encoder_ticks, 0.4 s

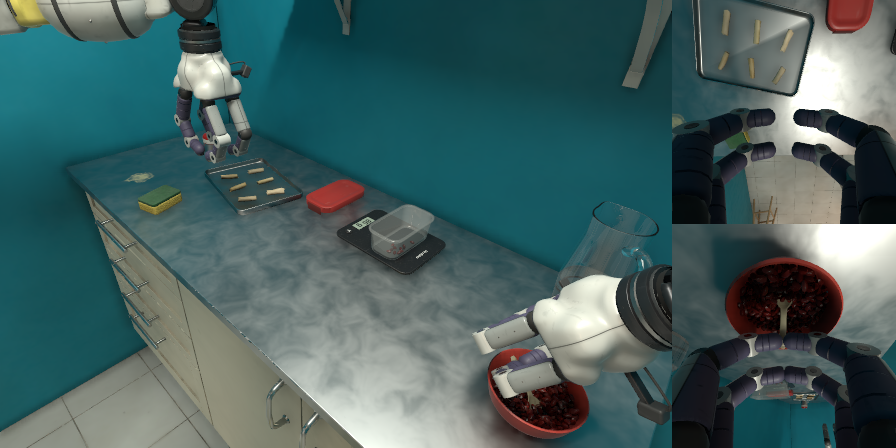R joints 89 59 -84 105 105 -66 -116, 726 -291 67, 18 51 -84, -94 34 0, 0, tips 29 -14 210, 29 12 210, -29 11 210, -29 -11 210. L joints 119 50 -108 94 108 -93 127, 713 443 169, 0 0 -100, -6 -100 0, 25, tips 29 26 211, 29 -25 210, -29 -25 210, -29 25 210. Torso joints 583. Camera 222 -358 577, 63 54 -55, 66 -75 3
3064,2719,1094,3245,3243,1298,726,0,29,-14,210,29,12,210,-29,11,210,-29,-11,210,3400,2619,819,3112,3280,985,3496,25,29,26,211,29,-25,210,-29,-25,210,-29,25,210,583

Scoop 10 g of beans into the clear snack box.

3126,2632,1042,3209,3182,1156,802,0,29,-12,209,29,9,209,-29,7,208,-29,-7,208,3398,2621,818,3114,3278,988,3497,25,29,25,211,29,-25,210,-29,-26,210,-29,26,210,586
